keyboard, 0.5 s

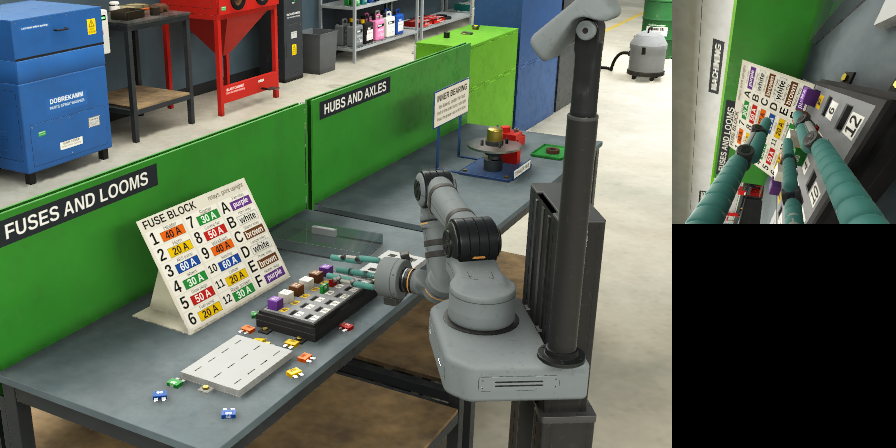R -1 960 2265, -86 6 51, 47 51 72, 40. Base. Camera 1875, 0 35 94, 100 0 0

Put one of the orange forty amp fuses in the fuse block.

> a55 r21 s41 i27 q17 l29 x40
